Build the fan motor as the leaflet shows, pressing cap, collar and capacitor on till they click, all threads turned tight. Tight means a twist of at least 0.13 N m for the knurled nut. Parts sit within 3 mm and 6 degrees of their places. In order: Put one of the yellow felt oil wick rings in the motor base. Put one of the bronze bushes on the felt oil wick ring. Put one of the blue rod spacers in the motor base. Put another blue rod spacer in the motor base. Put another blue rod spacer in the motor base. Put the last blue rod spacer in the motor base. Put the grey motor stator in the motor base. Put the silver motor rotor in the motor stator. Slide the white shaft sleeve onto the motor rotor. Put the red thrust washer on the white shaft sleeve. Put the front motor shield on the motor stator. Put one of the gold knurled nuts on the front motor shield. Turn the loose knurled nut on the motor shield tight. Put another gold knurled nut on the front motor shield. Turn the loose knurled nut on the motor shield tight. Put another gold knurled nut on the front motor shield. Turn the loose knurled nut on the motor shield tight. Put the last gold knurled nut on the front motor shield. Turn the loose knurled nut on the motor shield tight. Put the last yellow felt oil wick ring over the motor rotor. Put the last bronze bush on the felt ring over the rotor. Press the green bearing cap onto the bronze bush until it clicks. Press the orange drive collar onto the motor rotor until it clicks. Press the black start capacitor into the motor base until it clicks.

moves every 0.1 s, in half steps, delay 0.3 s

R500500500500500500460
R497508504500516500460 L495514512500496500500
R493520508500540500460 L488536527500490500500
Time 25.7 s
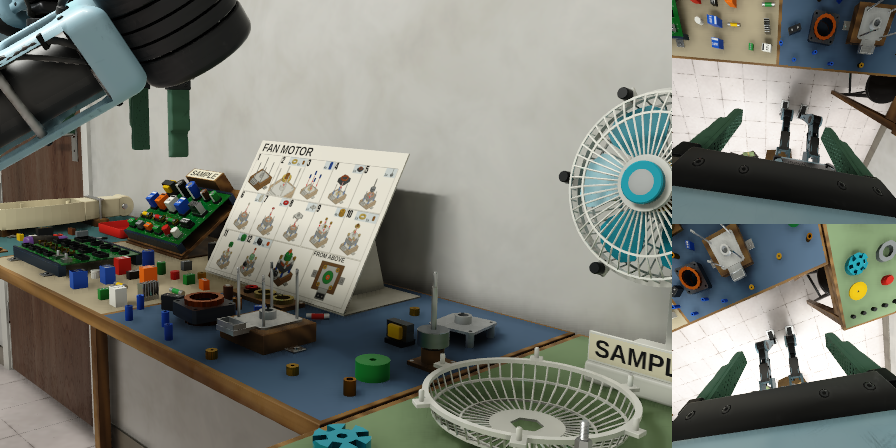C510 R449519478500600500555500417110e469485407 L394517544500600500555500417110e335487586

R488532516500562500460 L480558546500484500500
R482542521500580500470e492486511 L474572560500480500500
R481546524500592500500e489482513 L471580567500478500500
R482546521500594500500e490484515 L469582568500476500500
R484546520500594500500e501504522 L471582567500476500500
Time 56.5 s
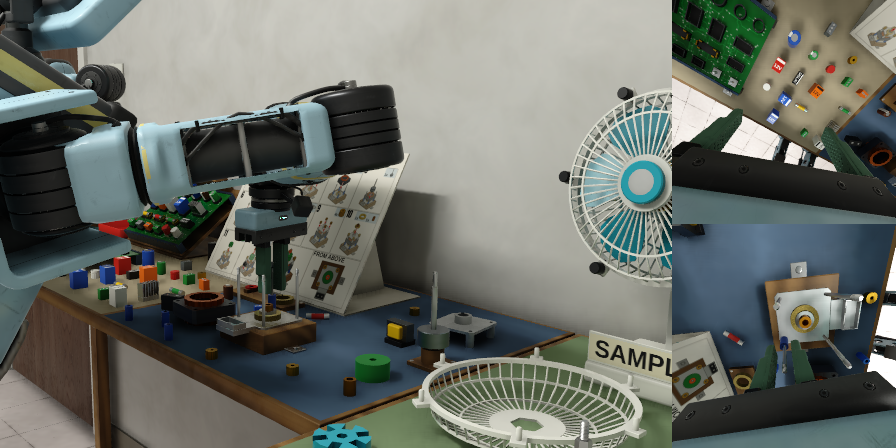C510 R476575544500600500435500424021e506510473 L390553616500600500588500452110e315511625

R414504518498444501500e479492557
R401522520500436500500
R395534521500434500500
R396538523500434500500
R397538520500434500500
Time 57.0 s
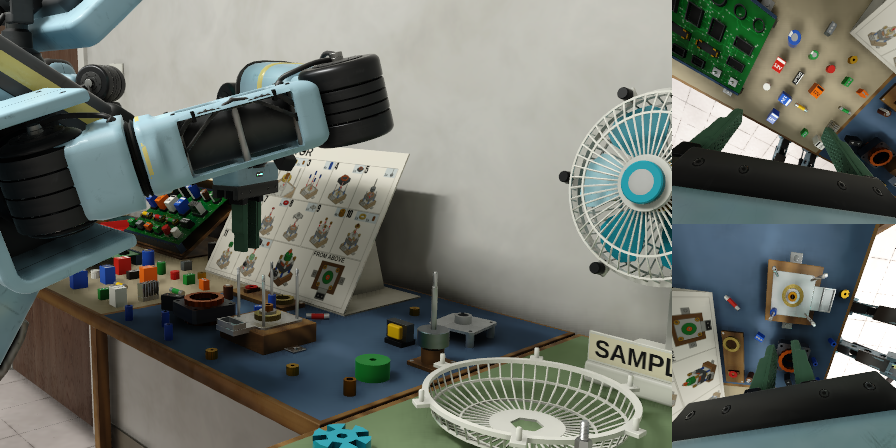C510 R463562547500600500459500409021e503503480 L390553616500600500588500452110e315511625

R397538520500436500500e454518578
R398538522500436500500e449518576
R401536520501438502500e444522572
R422528516501450502500
R449520510500466500500
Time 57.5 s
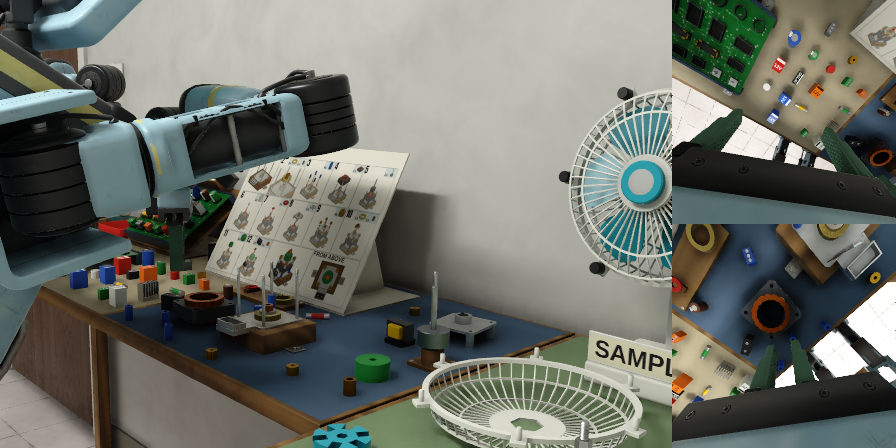C510 R435572552500600500520500402021e492508502 L390553616500600500588500452110e315511625

R475510505500482500500
R492504502
hold
hold
hold
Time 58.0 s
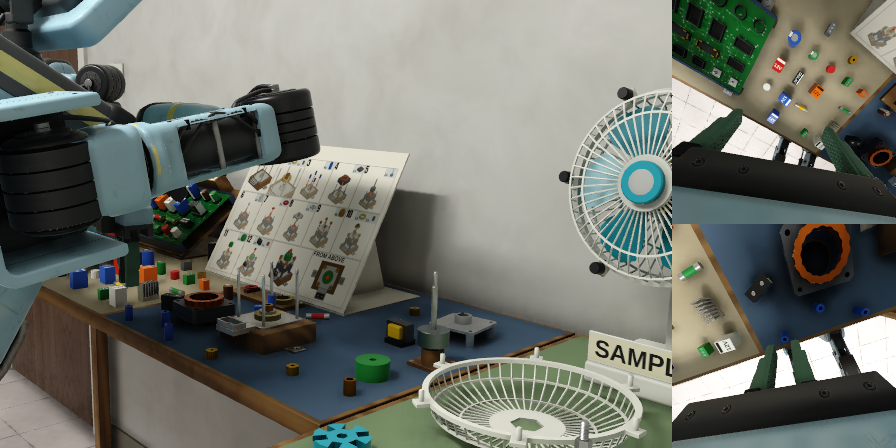C510 R417579556500600500557500418021e481512515 L390553616500600500588500452110e315511625

R501528497
R500554496
R498556497
R499542498
R499524498
hold
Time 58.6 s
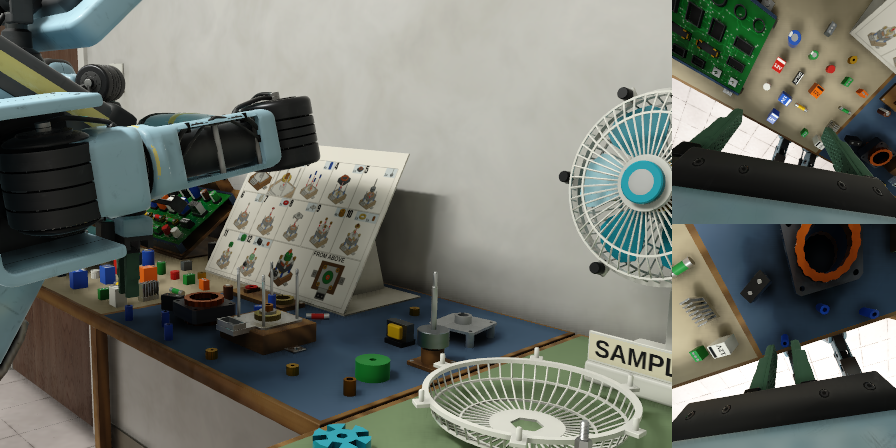C510 R417585556500600500557500418021e481516516 L390553616500600500588500452110e315511625

R500500500
R500500500500500500479
hold
hold
hold
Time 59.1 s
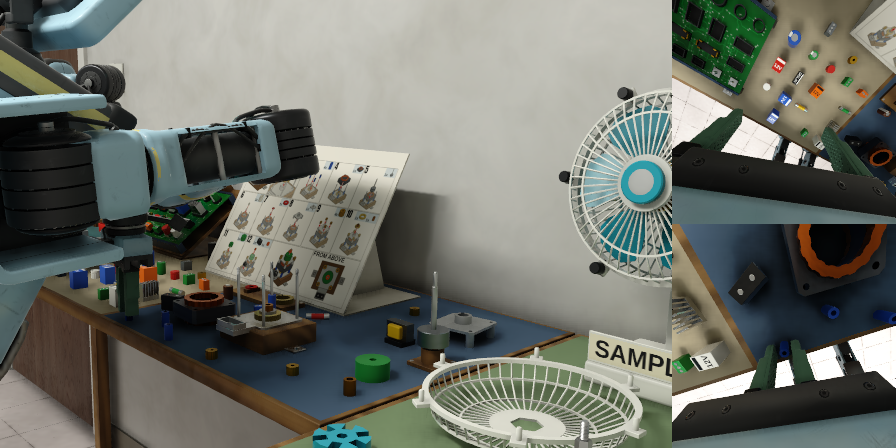C510 R417590555500600500557500418021e481519516 L390553616500600500588500452110e315511625

hold
hold
R500472500
R502444499
R511426496
R525422491
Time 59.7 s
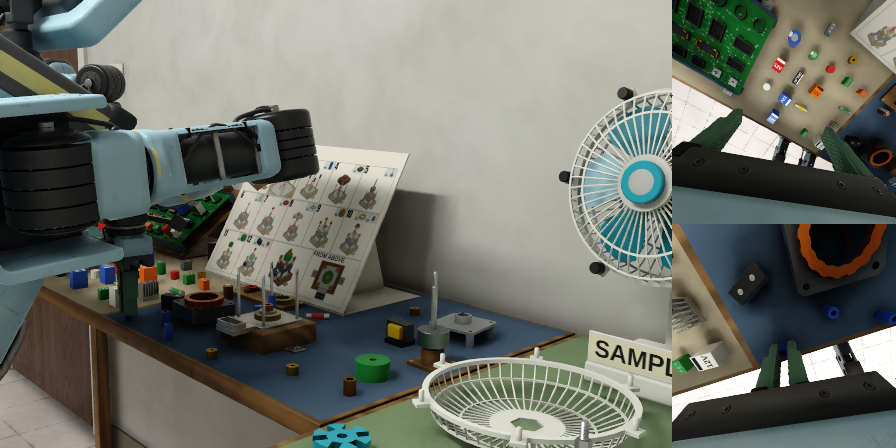C510 R417590555500600500557500418011e481519516 L390553616500600500588500452110e315511625

R555434483e537462455
R579454474e553470434
R591464470
R593466469
R593466469
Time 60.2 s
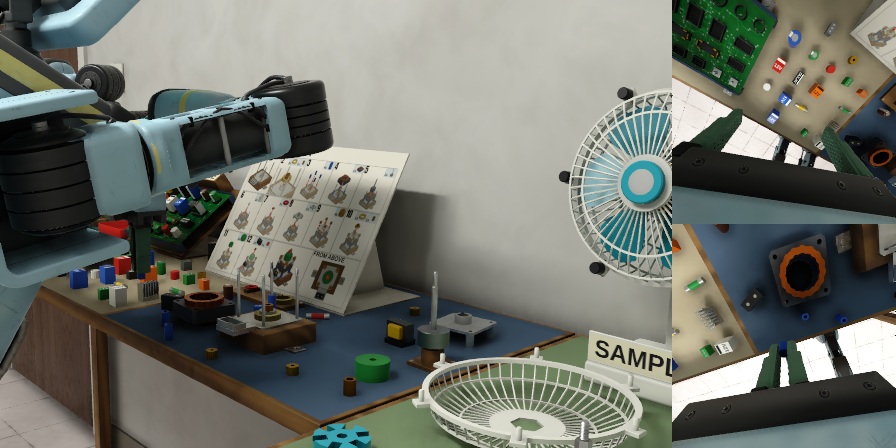C510 R425571553500600500557500418011e486509510 L390553616500600500588500452110e315511625

R593468469
R595468470
R597472469e531496419
R597482469e526498419
R596492467e522506424
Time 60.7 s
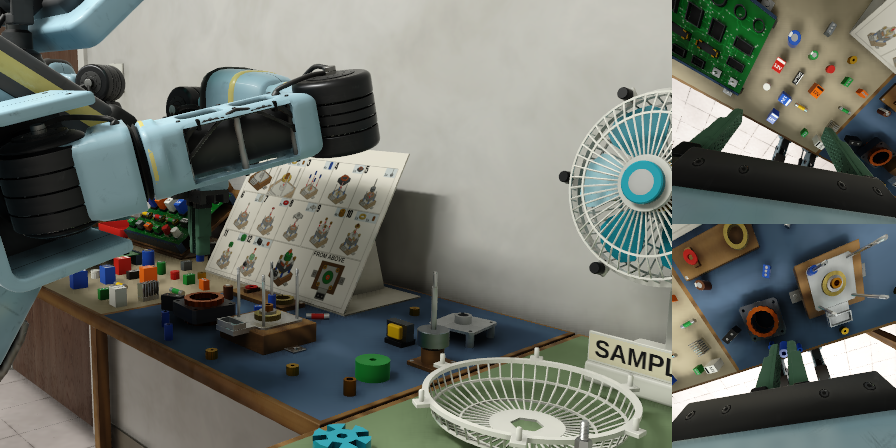C510 R450562544500600500557500418011e500507488 L390553616500600500588500452110e315512625

R596502467e518512429
R593508469
R573510475
R549506485
R524502494
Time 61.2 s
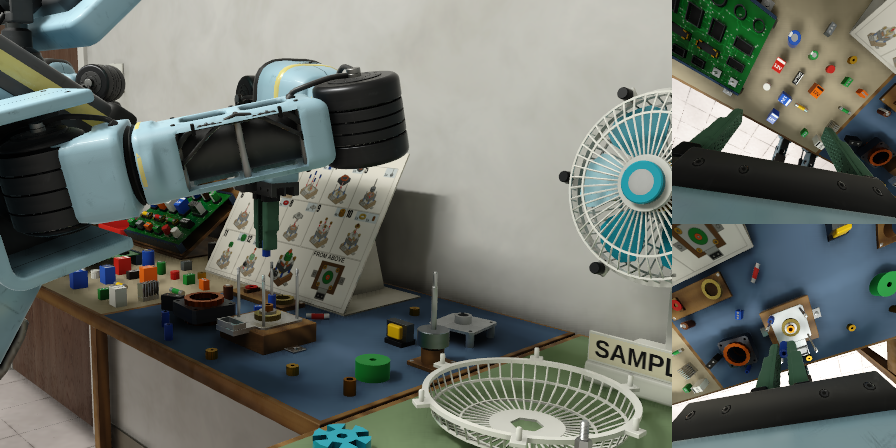C510 R477559535500600500557500418011e507508466 L390553616500600500588500452110e315511625

hold
hold
R500500500
hold
hold
hold
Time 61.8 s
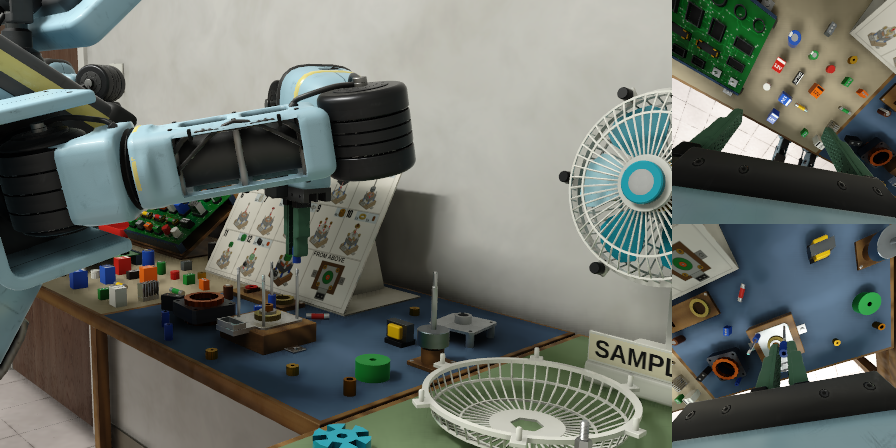C510 R486561532500600500557500418011e509510459 L390553616500600500588500452110e315511625

R500506500
R500512500
R500516500
R500514500
R500508500
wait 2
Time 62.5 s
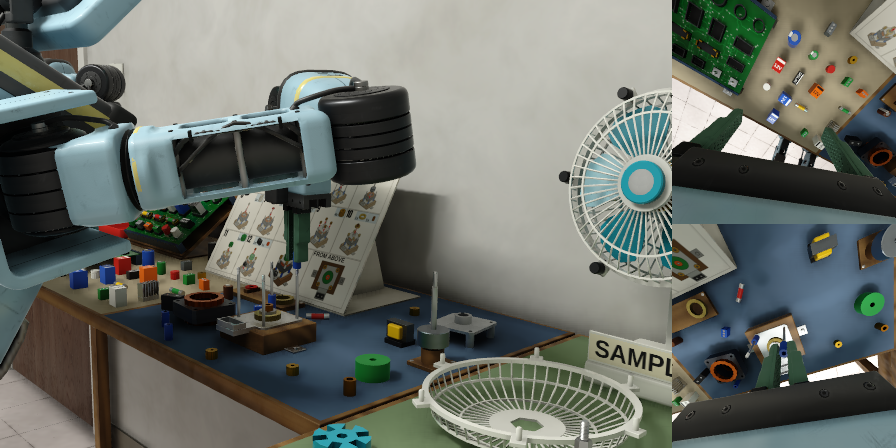C510 R486563532500600500557500418011e509511459 L390553616500600500588500452110e315511625

R500526500
R502552499
R502570499e503526501
R501572502
R498558501
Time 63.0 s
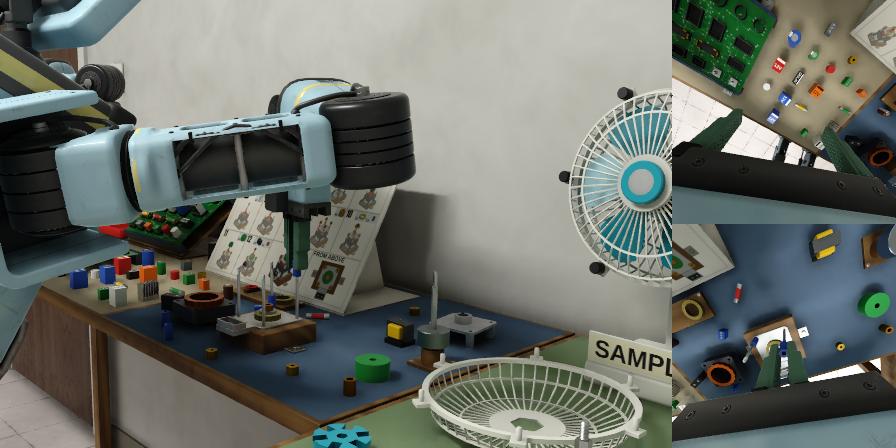C510 R486568532500600500557500418011e509513459 L390553616500600500588500452110e315511625

R500536500
R500514500
R500504500
hold
hold
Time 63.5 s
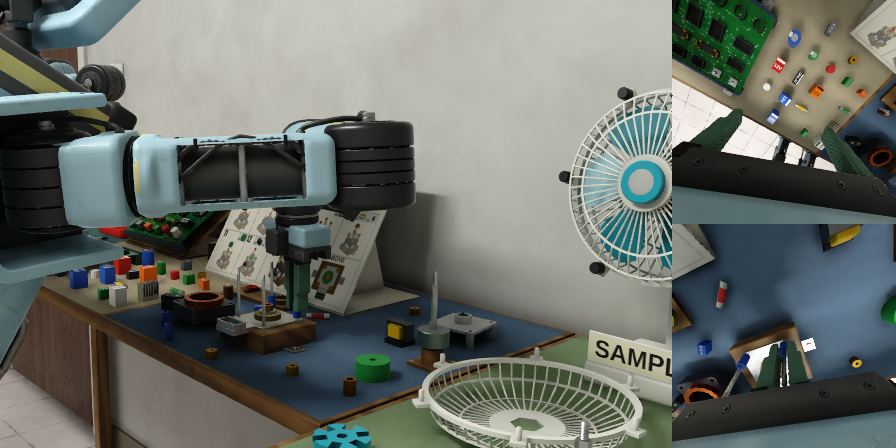C510 R486582532500600500557500418011e510520459 L390553616500600500588500452110e315511625

R500500500500500500510
hold
hold
hold
hold
hold
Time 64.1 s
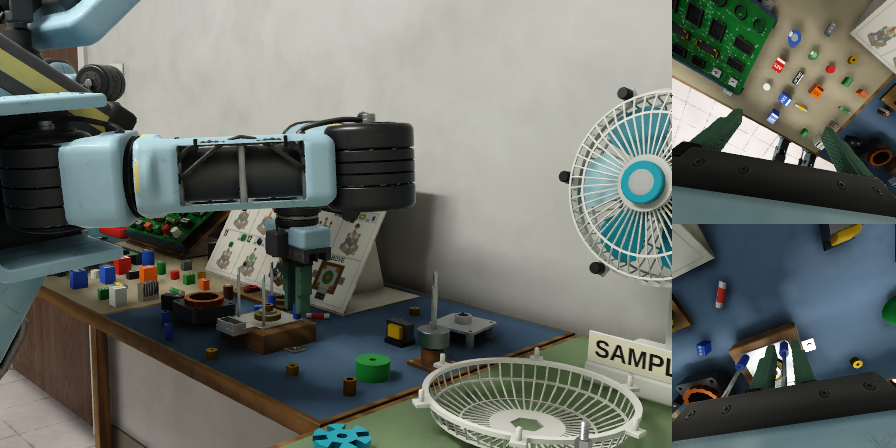C510 R486582532500600500557500418021e510520459 L390553616500600500588500452110e315511625

R500472500
R500440500
R498416501
R492410502
R471430509e492456518
R443460518e492466534
R418484525
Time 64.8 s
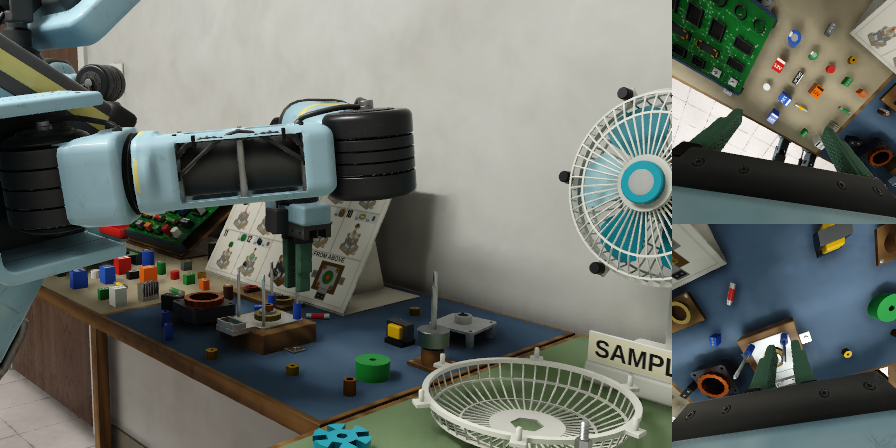C510 R486571532500600500557500418021e509515459 L390553616500600500588500452110e315511625

R404498528
R397512529
R400520530
R404536528e475502578
R410550527e472512577
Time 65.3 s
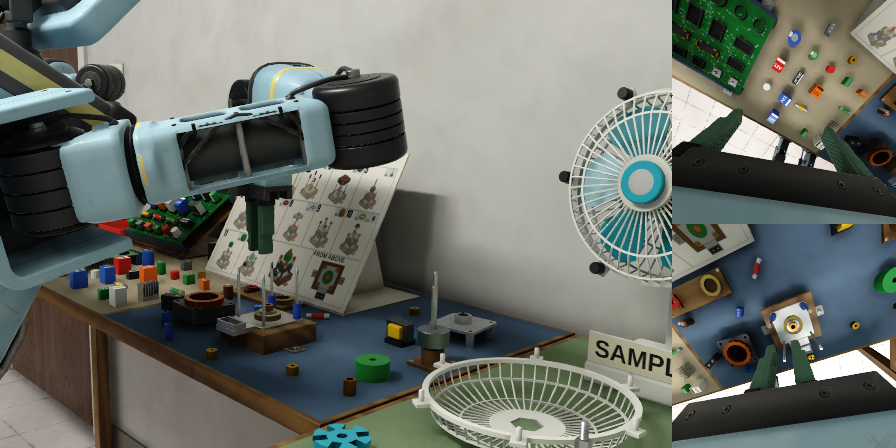C510 R469561538500600500557500418021e507508470 L390553616500600500588500452110e315511625

R413556525e469522577
R420558524e466524574
R437546519
R457532513
R479514507
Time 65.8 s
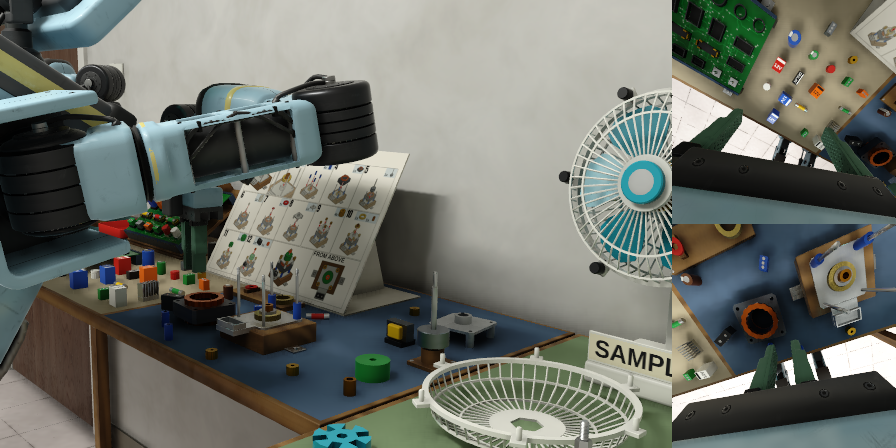C510 R444571545500600500557499418021e499510492 L390553616500600500588500452110e315511625

hold
hold
hold
R500502500
hold
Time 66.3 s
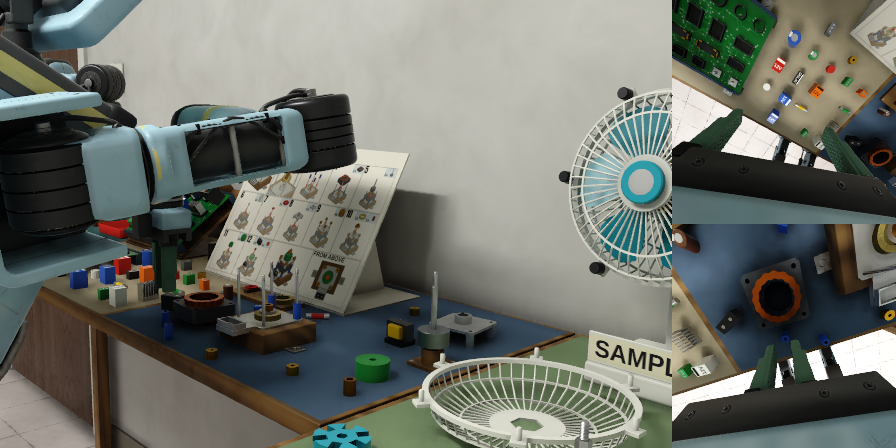C510 R433578548500600500557500418021e494514501 L390553616500600500588500452110e315511625

R500500500
hold
R500504500
R499528498
R500552496
R500554496
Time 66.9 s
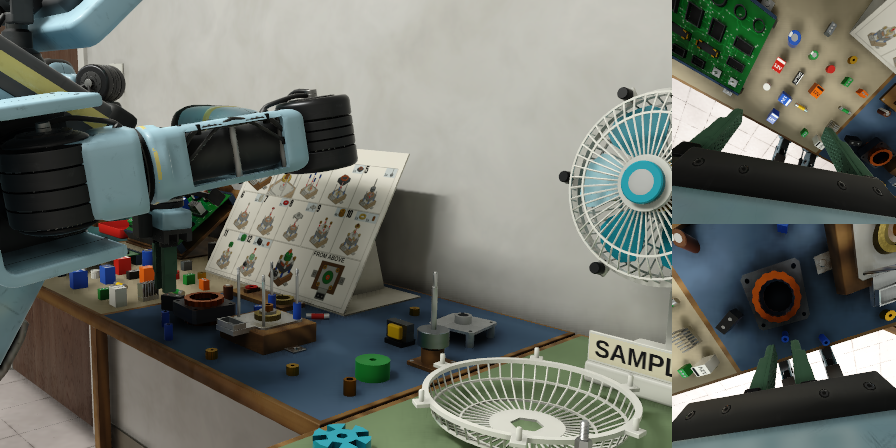C510 R433579548500600500557500418021e494514501 L390553616500600500588500452110e315512625

R499542498
R498524501
hold
R500500500
R500498500500500500479
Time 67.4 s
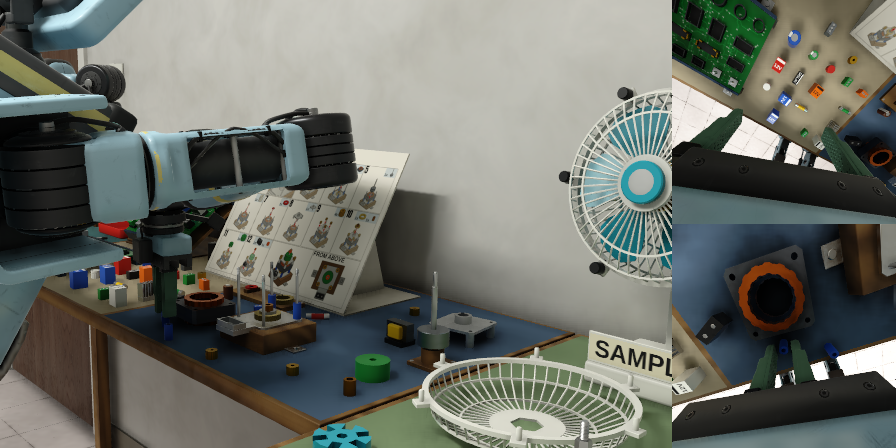C510 R433589547500600500557500418021e494520502 L390553616500600500588500452110e315512625

hold
R500500500
hold
hold
hold
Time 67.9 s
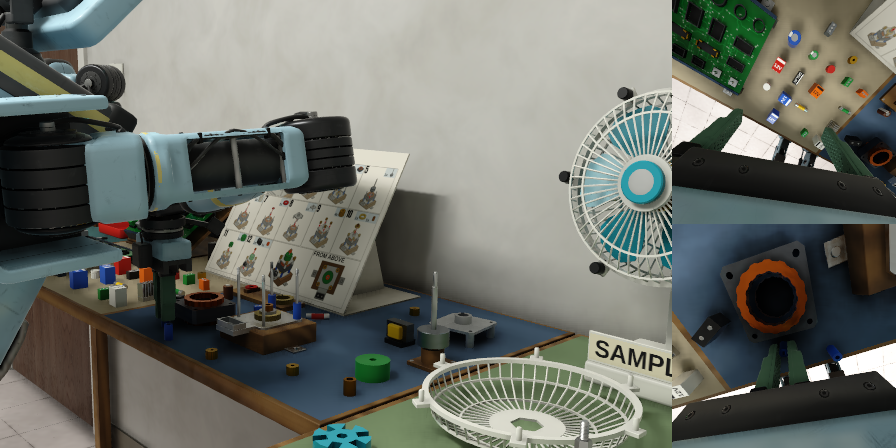C510 R433590548500600500557500418011e494521502 L390553616500600500588500452110e315512625

R500476500
R502448499
R507426496
R517418490e511450475
R542426481e522454453 Le500500500
R564440471e535466430
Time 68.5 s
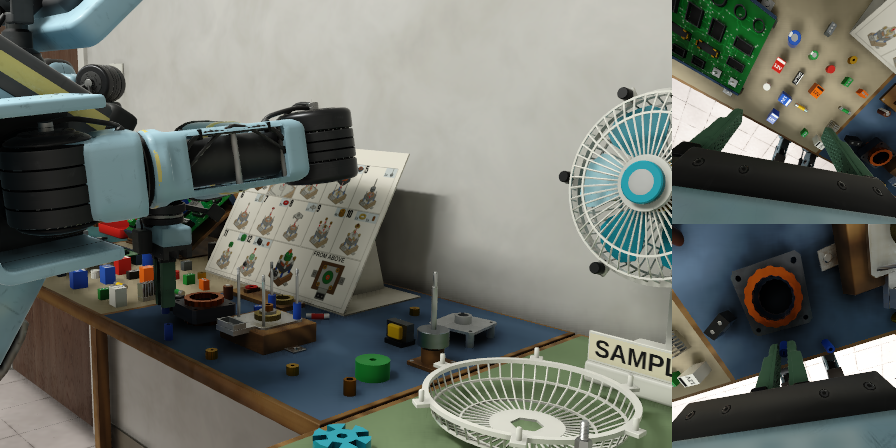C510 R433583547500600500557500418011e494518502 L390553616500600500588500452110e315512625

R575448466
R577450466
R579460465
R577470466
R561488473
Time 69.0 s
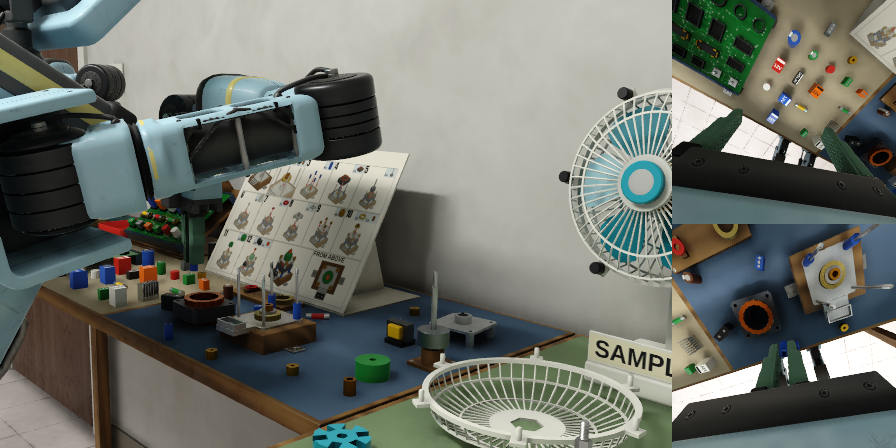C510 R448565541500600500557500418011e501507487 L390553616500600500588500452110e315511625

R540502482
R520506491
hold
hold
hold
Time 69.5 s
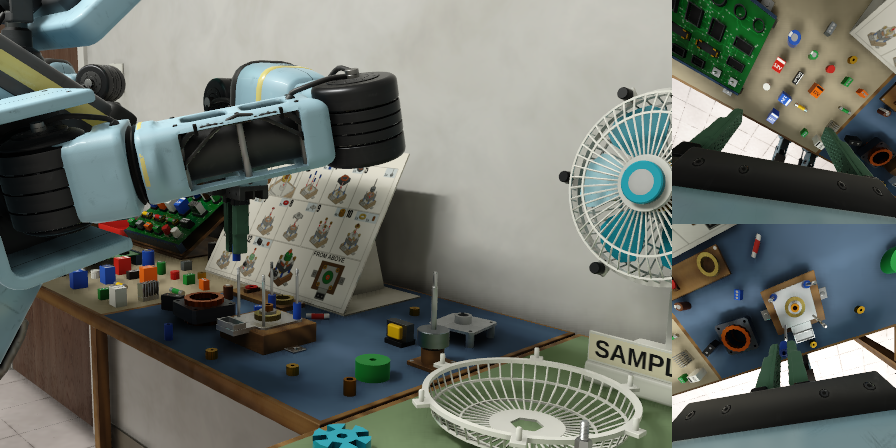C510 R464560534500600500557500418011e507508470 L390553616500600500588500452110e315511625

hold
R500506500
R500512500
R500516500
R500514500e501498497
R500510500e501498497
hold
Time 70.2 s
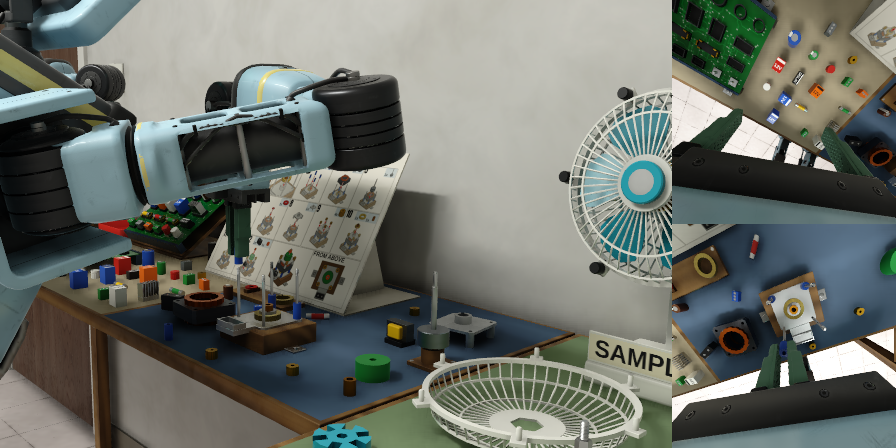C510 R464562534500600500557500418011e507509469 L390553616500600500588500452110e315511625

hold
hold
R500524500
R500552500
R500570500
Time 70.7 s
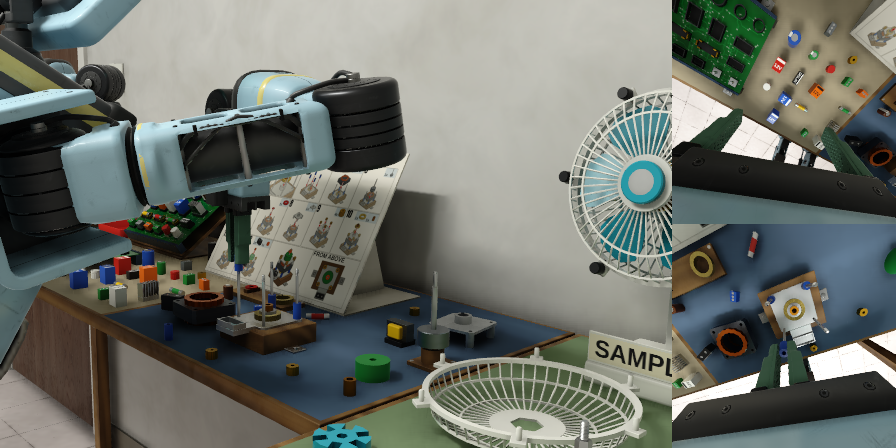C510 R464564534500600500557500418011e507509469 L390553616500600500588500452110e315511625

R500572500
R500556500
R500536500
R500516500
R500504500
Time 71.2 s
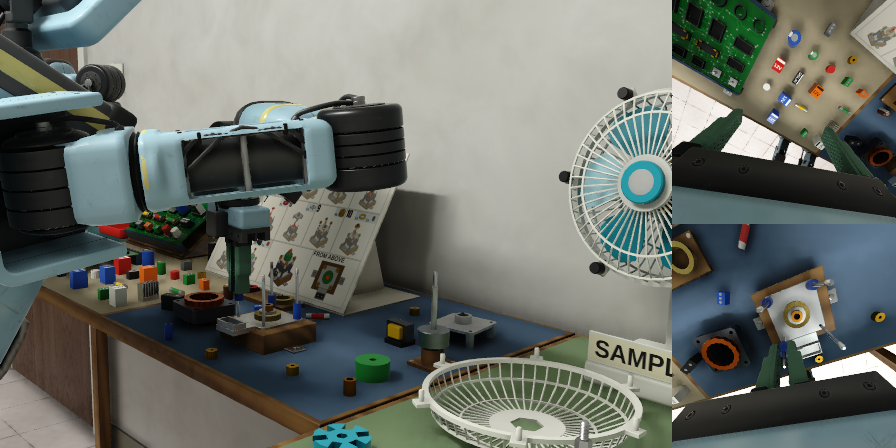C510 R464577533500600500557500418011e508517470 L390553616500600500588500452110e315511625

hold
hold
R500502500500500500510
R500502500500500500509
hold
hold
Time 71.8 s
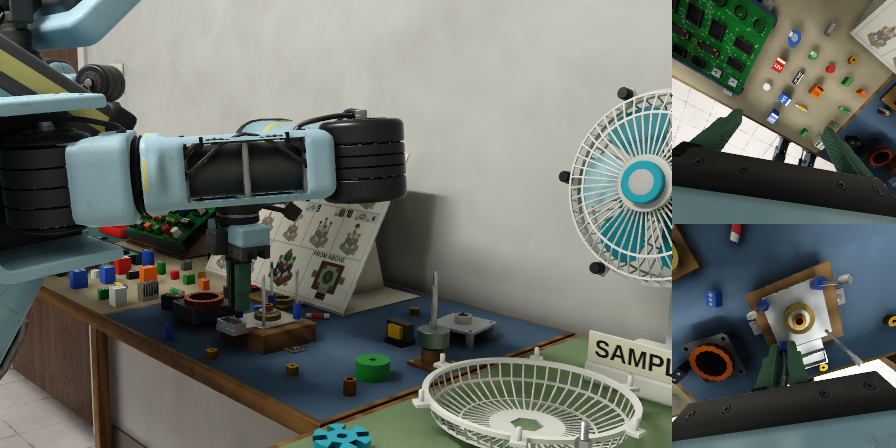C510 R464582533500600500557500418011e508519470 L390553616500600500588500452110e315511625

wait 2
R500472500e499478498
R500442500e499462494
R500418500e496454493 Le500500500
R496410500e494450497
R478432498
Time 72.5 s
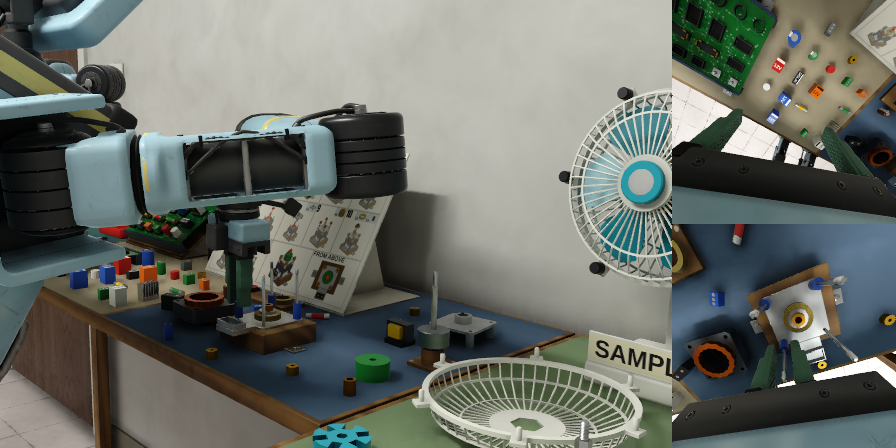C510 R464578533500600500557500418020e508518470 L390553616500600500588500452110e315512625

R457464496500500500503
R435510495
R422544495
R421564493
R428568494e485526559
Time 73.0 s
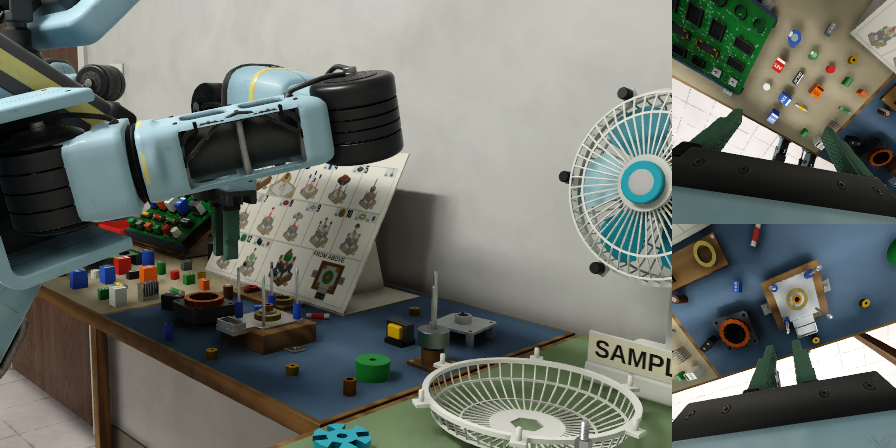C510 R458562533500600500557500418023e506507471 L390553616500600500588500452110e315511625

R445556496e483522548
R461538496e487518535
R480518497
hold
hold
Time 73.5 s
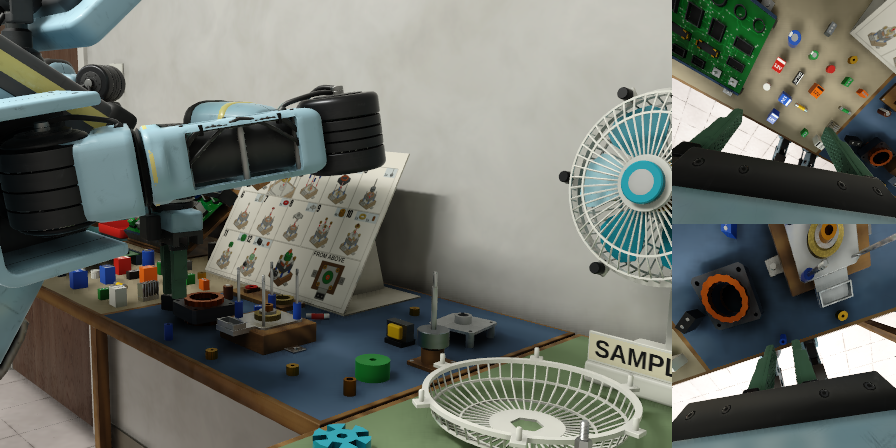C510 R440577532500600500557500418023e502513486 L390553616500600500588500452110e315511625

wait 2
R500528500
R499554498
R501556497
R500542500
R500524500
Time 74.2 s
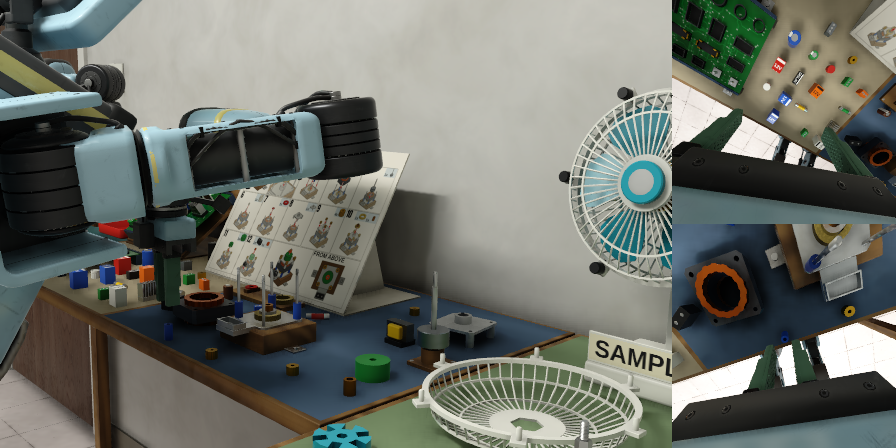C510 R438581531500600500557500418023e502515489 L390553616500600500588500452110e315512625

hold
hold
R500500500500502500477
hold
R500500500500500500500
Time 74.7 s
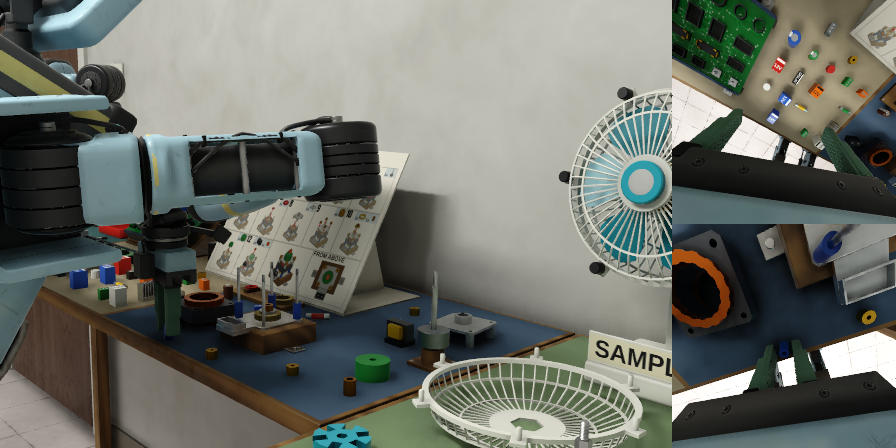C510 R438590531500600500557500418023e502522489 L390553616500600500588500452110e315512625

hold
hold
hold
R500472500
R502444499e501460493
R511422499e502446483
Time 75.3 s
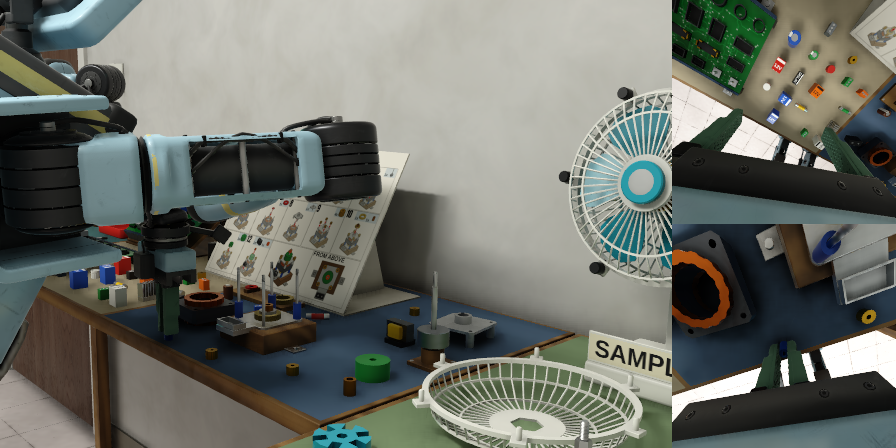C510 R438590531500600500556500417011e502522489 L390553616500600500588500452110e315512625

R524414494e508448466 Le500500500
R550424486e520460437
R574438482e522472419
R586446478e521482410
R589450478e516488413
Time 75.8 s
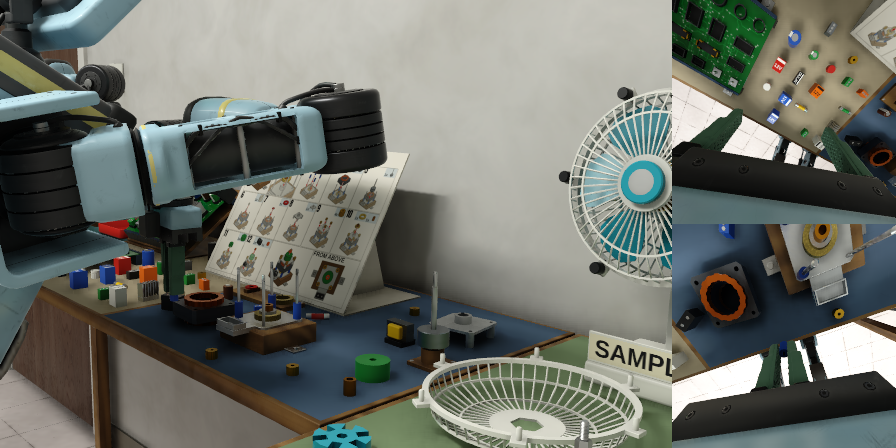C510 R442573530500600500556500417011e503512485 L390553616500600500588500452110e315512625

R590464477e512500418
R590480477e509506422
R573496483
R549504489
R524506494
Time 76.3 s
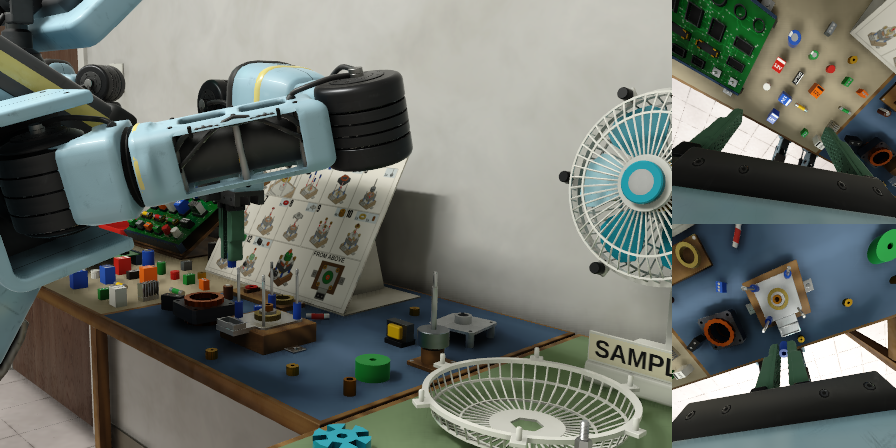C510 R465560524500600500556500417011e508508462 L390553616500600500588500452110e315512625

R508502498
hold
hold
hold
R500506500
R501512502
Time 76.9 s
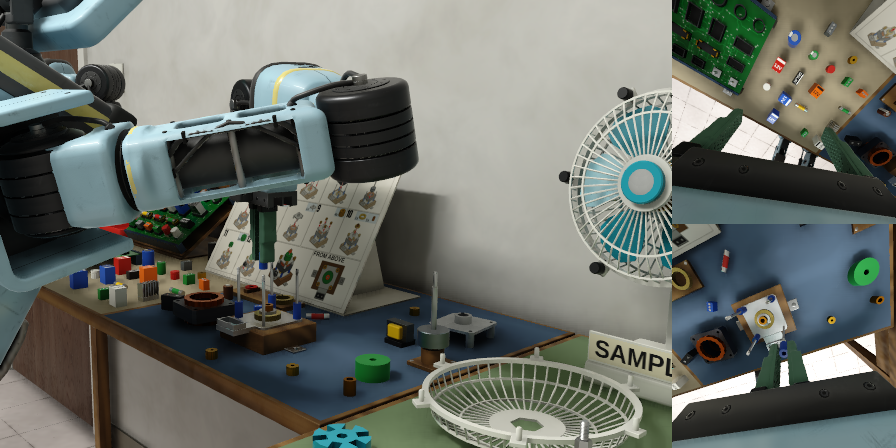C510 R475561522500600500556500417011e509510452 L390553616500600500588500452110e315512625

R501516502
R500514500
R500508500
R500504500
hold
hold
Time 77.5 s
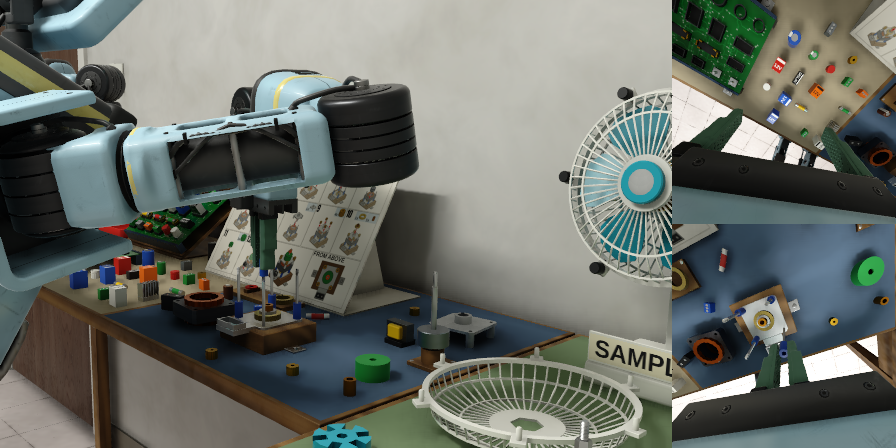C510 R475563522500600500556500417011e509511453 L390553616500600500588500452110e315512625

R500524500
R500552500
R500570500
R500572500e502528503
R500556500
